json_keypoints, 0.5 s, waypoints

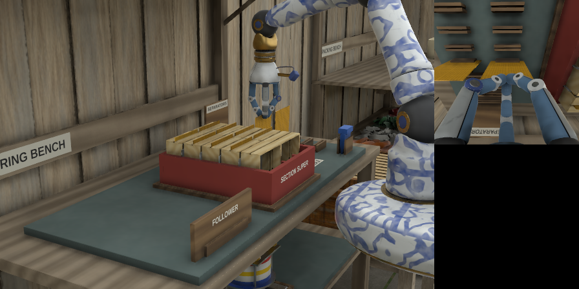R 527 -156 1002, 1 -1 -100, 51 86 -1, 0, tips 0 -8 145, 6 3 146, -8 4 146. Base. Camera -204 1318 1373, 50 -82 -27, -86 -51 -1
{"arm": {"points": [526.0, -154.5, 1122.1, 521.6, -164.4, 1002.2, 531.8, -147.2, 1002.0], "thumb": [0.0, -8.1, 145.5], "index": [6.3, 2.7, 145.9], "middle": [-8.0, 4.3, 146.4]}, "base": [0.0, 0.0, 0.000]}

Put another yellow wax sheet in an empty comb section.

{"arm": {"points": [391.4, -78.2, 1240.9, 391.3, -89.9, 1121.1, 402.1, -73.0, 1121.1], "thumb": [0.0, -1.4, 141.8], "index": [-4.1, -2.6, 139.4], "middle": [3.9, -2.1, 139.4]}, "base": [-0.2, -0.1, 0.000]}
